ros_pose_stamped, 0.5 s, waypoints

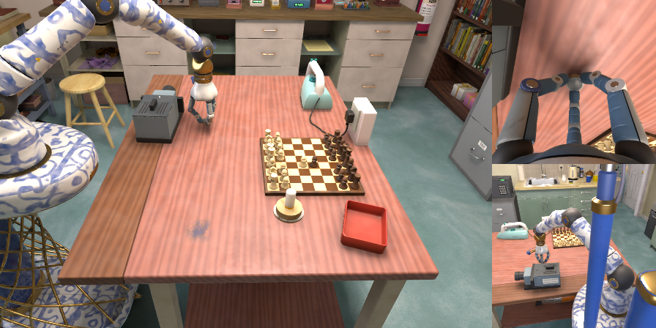R 504 354 33, -1 0 -100, 100 -3 -1, 21, tips 0 -18 146, 17 9 147, -16 10 146. Base. Camera 647 -691 637, 0 79 -61, 100 1 2
pose: {position: {x: 0.5042, y: 0.3538, z: 0.0330}, orientation: {x: -0.717, y: -0.697, z: 0.002, w: 0.003}}
gripper: {position: 0.0210}
thumb: {thumb_x: 0.0000, thumb_y: -0.0176, thumb_z: 0.1458}
index: {index_x: 0.0170, index_y: 0.0095, index_z: 0.1465}
middle: {middle_x: -0.0156, middle_y: 0.0098, middle_z: 0.1460}
base: {forward: 0.0000, left: 0.0000, turn_left: 0.000}

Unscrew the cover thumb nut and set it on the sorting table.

pose: {position: {x: 0.5041, y: 0.3543, z: 0.0180}, orientation: {x: -0.717, y: -0.697, z: 0.000, w: 0.003}}
gripper: {position: 0.0271}
thumb: {thumb_x: 0.0000, thumb_y: -0.0204, thumb_z: 0.1462}
index: {index_x: 0.0198, index_y: 0.0111, index_z: 0.1468}
middle: {middle_x: -0.0183, middle_y: 0.0116, middle_z: 0.1466}
base: {forward: 0.0000, left: 0.0007, turn_left: 0.000}
